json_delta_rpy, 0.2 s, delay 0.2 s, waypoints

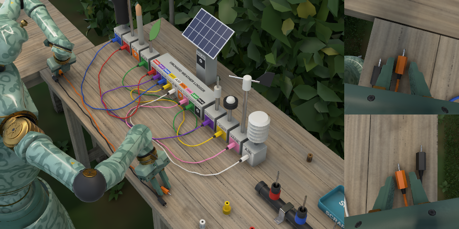R 463 -466 856, 16 -44 -88, -94 -35 1, 27. L 373 299 857, -6 46 -89, 99 14 0, 27. Base. Camera 17 -1444 2279, 32 63 -71, 88 -48 -3

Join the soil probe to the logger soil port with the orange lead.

{"right": {"position": {"x": 0.5, "y": 0.4, "z": -0.2}, "rotation": {"roll": 0.0, "pitch": -0.1, "yaw": 0.1}, "grip": 0.24}, "left": {"position": {"x": 0.1, "y": -0.4, "z": -0.3}}, "base": {"forward": -0.1, "left": 0.0, "turn_left": 0.0}}
